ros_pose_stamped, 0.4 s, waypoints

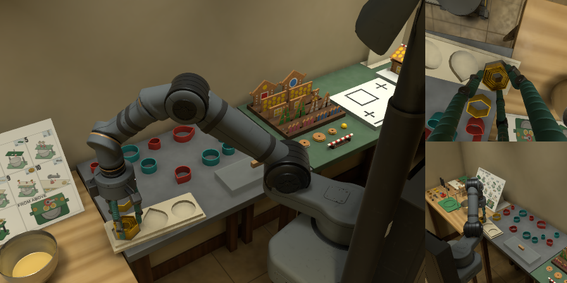R 535 316 45, -1 0 -100, -68 74 0, 61. Base. Camera -233 677 944, 59 -53 -61, -68 -73 -2
pose: {position: {x: 0.5349, y: 0.3160, z: 0.0450}, orientation: {x: 0.364, y: -0.932, z: -0.001, w: 0.005}}
gripper: {position: 0.0609}
base: {forward: 0.0000, left: 0.0000, turn_left: 0.000}

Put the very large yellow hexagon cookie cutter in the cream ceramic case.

pose: {position: {x: 0.5351, y: 0.3161, z: 0.0394}, orientation: {x: 0.364, y: -0.931, z: -0.001, w: 0.004}}
gripper: {position: 0.0760}
base: {forward: 0.0000, left: -0.0002, turn_left: 0.000}
